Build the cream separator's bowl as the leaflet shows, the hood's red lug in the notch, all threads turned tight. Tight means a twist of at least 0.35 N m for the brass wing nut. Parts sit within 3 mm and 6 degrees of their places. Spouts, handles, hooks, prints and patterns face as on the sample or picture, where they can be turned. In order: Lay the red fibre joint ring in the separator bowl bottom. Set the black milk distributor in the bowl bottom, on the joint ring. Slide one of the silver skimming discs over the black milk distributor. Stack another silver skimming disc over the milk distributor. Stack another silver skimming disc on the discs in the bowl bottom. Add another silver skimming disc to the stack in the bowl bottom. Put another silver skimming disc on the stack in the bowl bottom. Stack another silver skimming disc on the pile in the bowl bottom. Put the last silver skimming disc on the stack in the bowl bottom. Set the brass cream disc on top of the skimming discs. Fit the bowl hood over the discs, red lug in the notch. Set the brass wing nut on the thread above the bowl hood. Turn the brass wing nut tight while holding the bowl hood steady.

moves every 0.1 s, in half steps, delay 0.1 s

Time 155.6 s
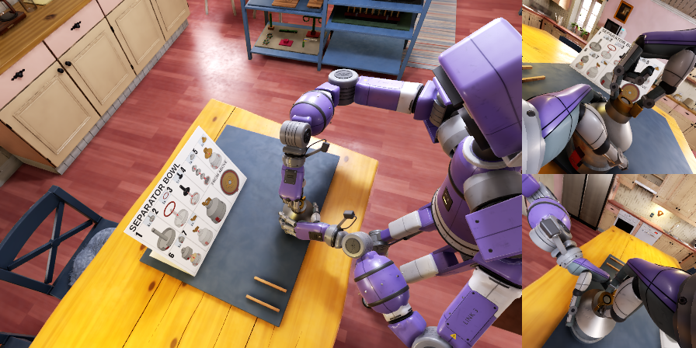C557 R511700350513599495464500407013t514527624i517565625m507544566r490540559e552665436 L511716352474544586596501529096t515512623i522397625m504399626r487398622e583703252

R499500502500538500500
R500500500500538500500
R499500502500536500500t507534486m500501499r499501499
R499500502500536500500
R500500500500538500500
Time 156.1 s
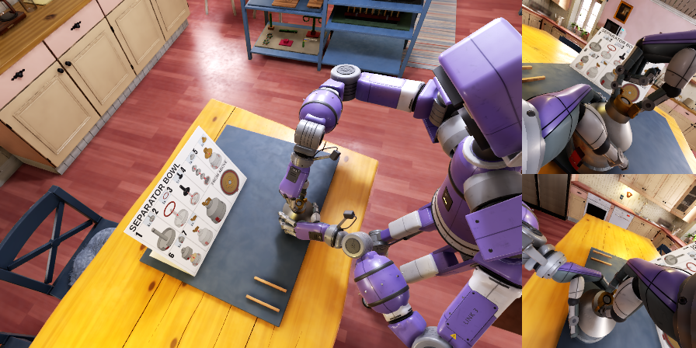C557 R511700350511599491435500424013t514527624i517565626m507544563r490542557e554663440 L511716352474544586596501529096t516512623i521396625m504399626r487398622e583703252

R500500500500538500500
R500500500500536500500e497492498
R500500500500536500500
R500500500500538500500t508534486r500501500
R499500502500538500500
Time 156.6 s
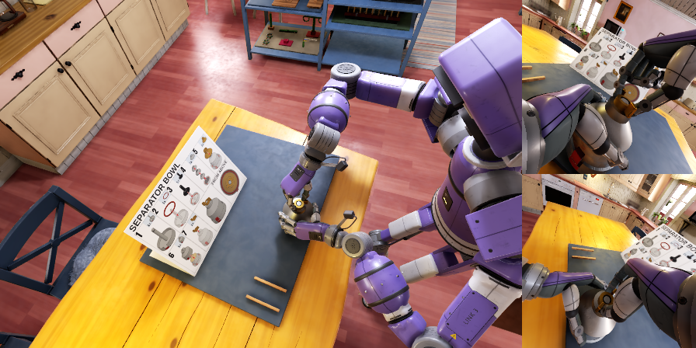C557 R512700350507599488413500451013t512527624i517565626m507545563r489542556e554662439 L511716352474544586596501529096t516512623i521396625m504399626r487398622e583703252

R499500502500538500500t512534486i504467484
R499500502500538500500
R500500503500538500500
R500500503500538500500t515534486i505467485
R500500503500540500500e486494473
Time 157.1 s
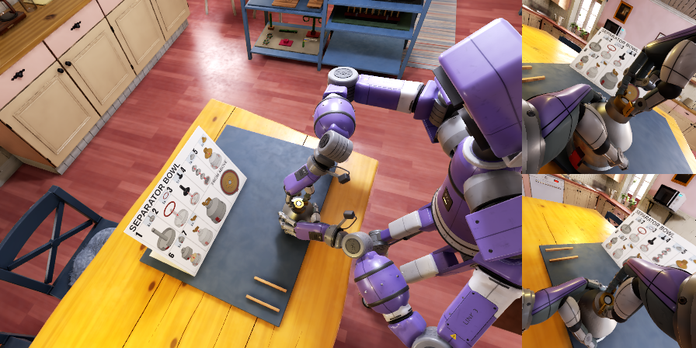C557 R512700350502599486401500483012t509528624i517565625m507545563r489543556e551663435 L511716352474544586596501528096t516512623i521396625m504399626r487398622e583703252

R502500504500540500500t517535486
R502500504500540500500
R502500504501540498500t518535485
R502500504501540498500
R502500504500534500500
